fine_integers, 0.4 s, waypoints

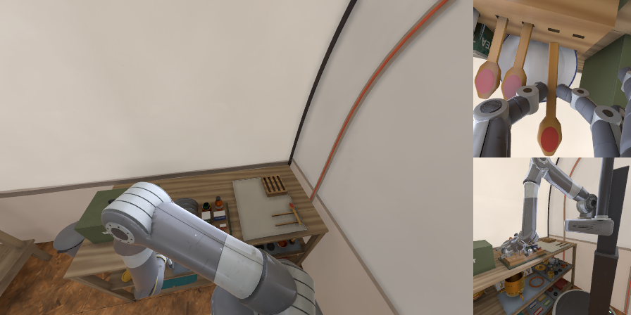R 484 347 146, 87 -15 -47, 8 98 -17, 9, tips 0 -17 175, 30 96 176, 0 15 178, -30 100 175. Base. Camera 22 135 959, 74 -21 -64, -27 -96 0
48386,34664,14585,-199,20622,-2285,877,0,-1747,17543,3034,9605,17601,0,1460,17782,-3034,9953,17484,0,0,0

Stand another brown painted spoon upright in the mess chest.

48576,34207,13391,-310,20438,-2240,0,0,-947,17244,3034,9604,17606,0,99,17222,-3034,9933,17496,6,1,-3
